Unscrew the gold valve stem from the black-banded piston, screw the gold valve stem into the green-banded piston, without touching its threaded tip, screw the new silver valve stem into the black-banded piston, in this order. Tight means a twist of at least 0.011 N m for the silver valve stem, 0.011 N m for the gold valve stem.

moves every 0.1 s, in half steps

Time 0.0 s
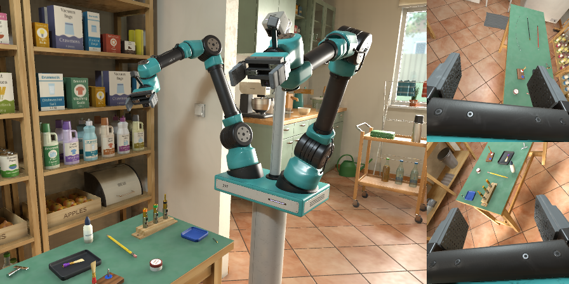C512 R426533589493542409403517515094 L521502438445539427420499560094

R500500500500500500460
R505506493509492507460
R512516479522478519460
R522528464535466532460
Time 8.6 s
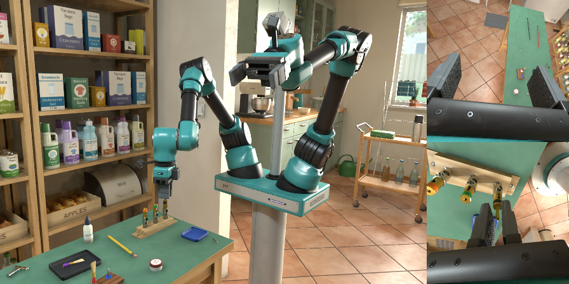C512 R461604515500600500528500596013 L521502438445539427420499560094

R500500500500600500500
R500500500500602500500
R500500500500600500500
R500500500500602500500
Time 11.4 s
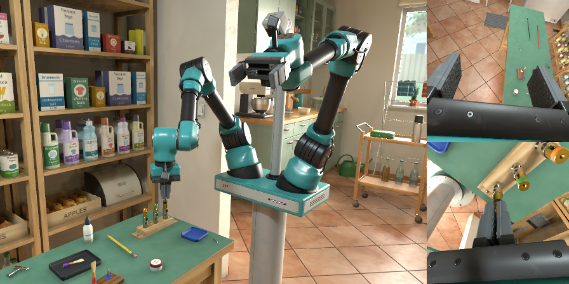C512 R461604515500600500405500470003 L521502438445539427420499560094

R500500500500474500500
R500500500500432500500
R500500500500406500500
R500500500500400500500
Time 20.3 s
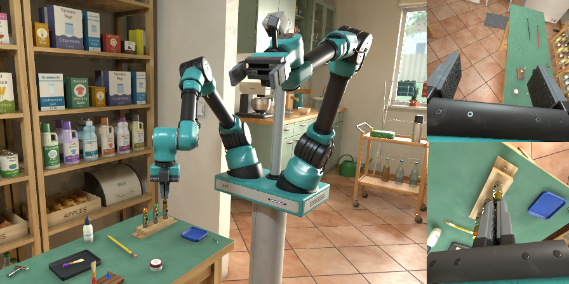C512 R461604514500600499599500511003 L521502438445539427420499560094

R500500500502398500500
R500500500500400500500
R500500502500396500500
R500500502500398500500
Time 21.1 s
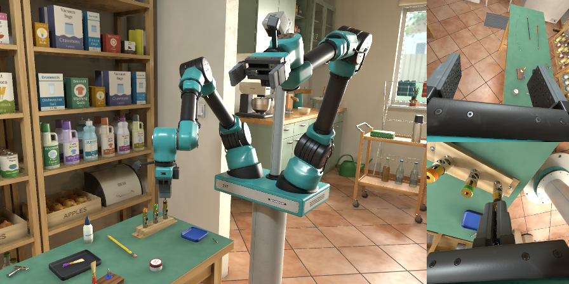C512 R462604515500600500490500599003 L521502438445539427420499560094

R500502500500400500500
R500502500500398500500
R500502500500398500500
R500502500500398500500
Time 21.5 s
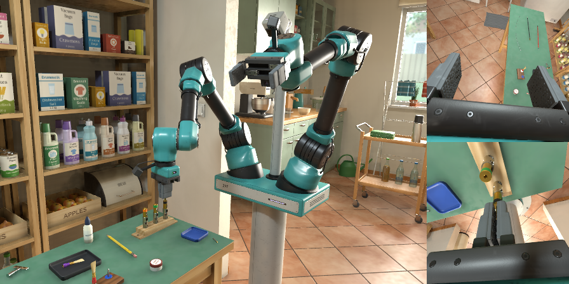C512 R462604515500600500424500565003 L521502438445539427420499560094

R500502500500410500510
R500502500500452500500
hold
R500500500498498500500
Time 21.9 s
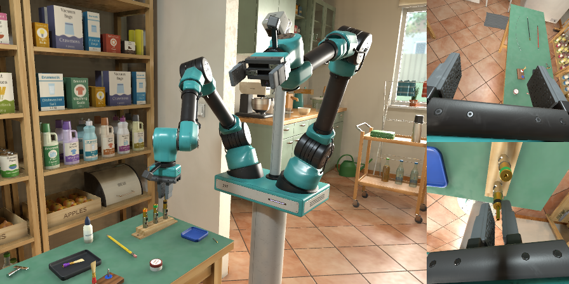C512 R462604515500600500404500528013 L521502438445539427420499560094

hold
hold
R498500500500544500500
R498498500500586500500
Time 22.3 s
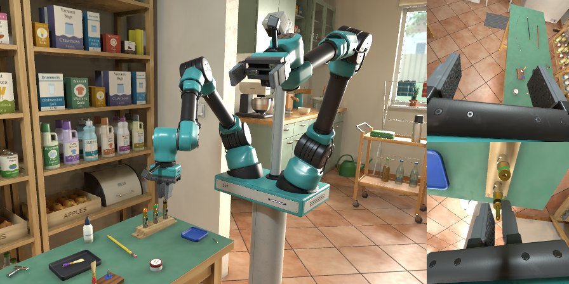C512 R461604515500600500408500540013 L521502438445539427420499560094

R500500500500602500500
R502500500500602500500
R500500500500602500500
R500500500500602500500
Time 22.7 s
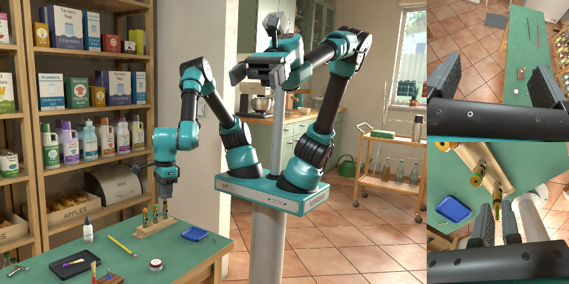C512 R461604515500600500462500593013 L521502438445539427420499560094

R500500500500600500500
R500500500500602500500
R500500500500604500500
R500500500500602500500
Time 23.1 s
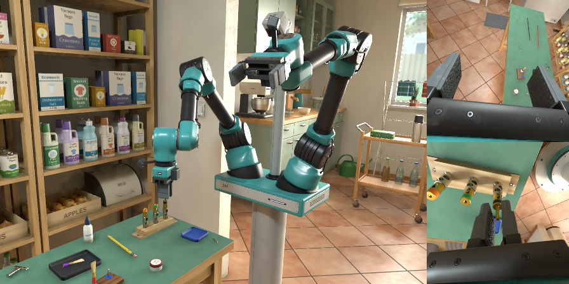C512 R461604515500600500528500596013 L521502438445539427420499560094

R500500500500602500500
R500500500500602500500
R500500500500602500500
R500500500500602500500
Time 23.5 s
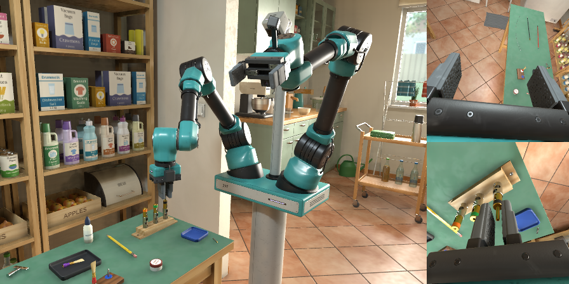C512 R461604515500600500587500549013 L521502438445539427420499560094

R500500500500602500500
R500500500500602500500
R500500500500604500500
R500500500500602500500
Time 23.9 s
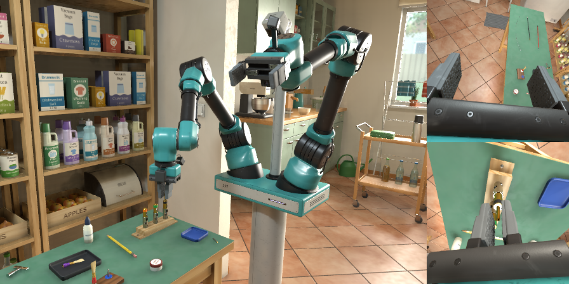C512 R461604515500600500593500464013 L521502438445539427420499560094

R500500500500602500500
R500500500500600500500
R500500500500602500500
R500500500500602500500
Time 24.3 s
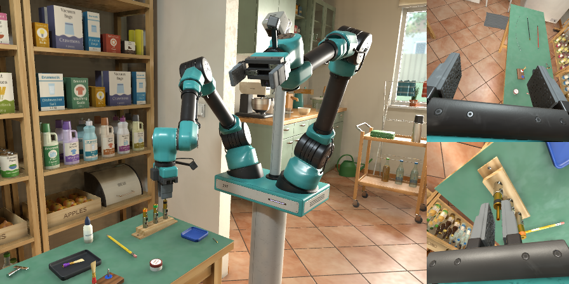C512 R461604515500600500541500409013 L521502438445539427420499560094

R500500500500602500500
R500500500500602500500
R500500500500600500500
R500500500500602500500
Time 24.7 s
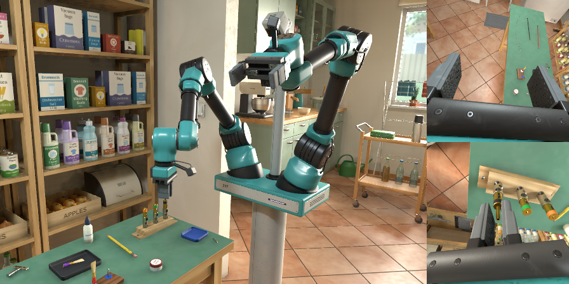C512 R461604515500600500467500406013 L521502438445539427420499560094

R500500500500602502500
R500500500500604502500
R500500500500600500500
R500500500500576500500
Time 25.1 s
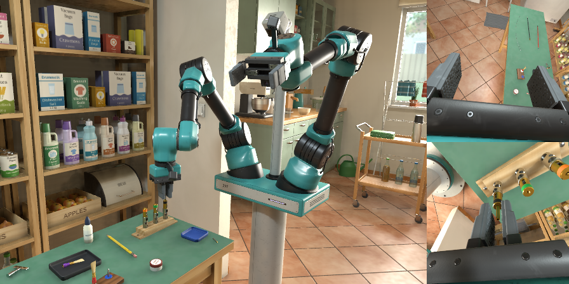C512 R461604515500600500410500456013 L521502438445539427420499560094

R500500500500534500500
hold
R500500500500500500486
hold
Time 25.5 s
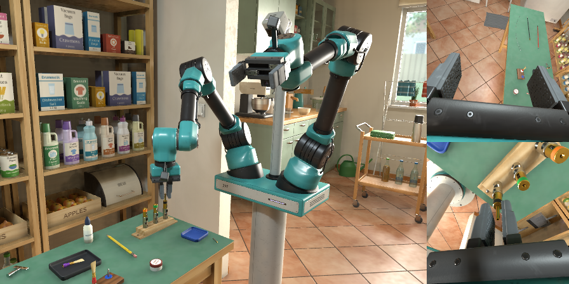C512 R461604515500600500404500471010 L521502438445539427420499560094

hold
hold
hold
R500500500500472500500
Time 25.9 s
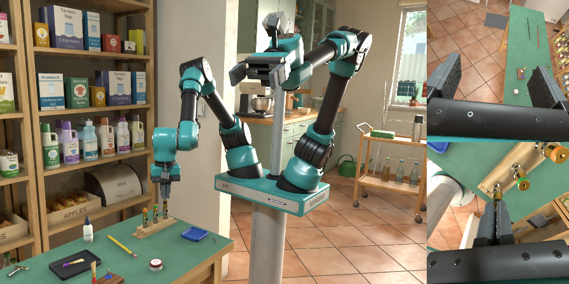C512 R461604515500600500404500470003 L521502438445539427420499560094

R500500500500430500500
R500500500500406500500
R500500500500400500500
R500500500500400498500
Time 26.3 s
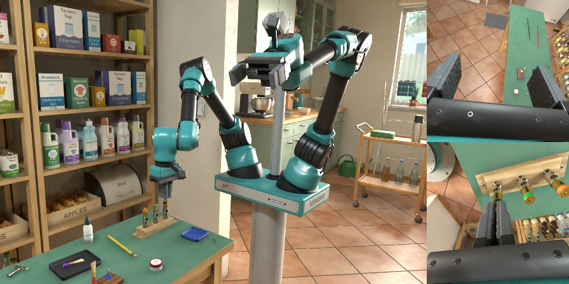C512 R461604515500600500434500425003 L521502438445539427420499560094

R500500500500400498500
R500500500500398500500
R500500500500400500500
R500500500500400500500
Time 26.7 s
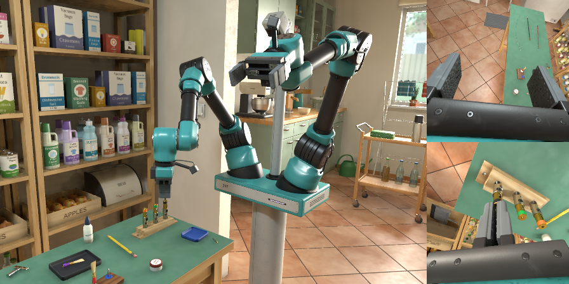C512 R461604515500600500504500400003 L521502438445539427420499560094

R500500500500398500500
R500500500500400500500
R500500500502398500500
R500500500502398500500
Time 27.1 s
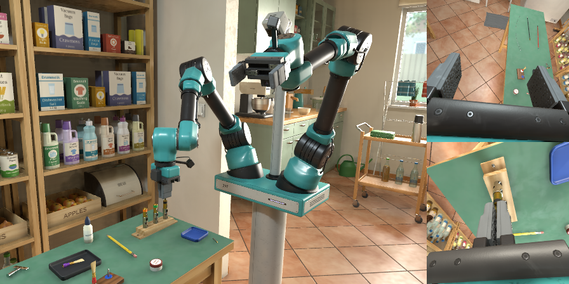C512 R461604514500600499572500431003 L521502438445539427420499560094

R500500502500398500500
R500500502500398500500
R500500502502398500500
R500500502502398500500
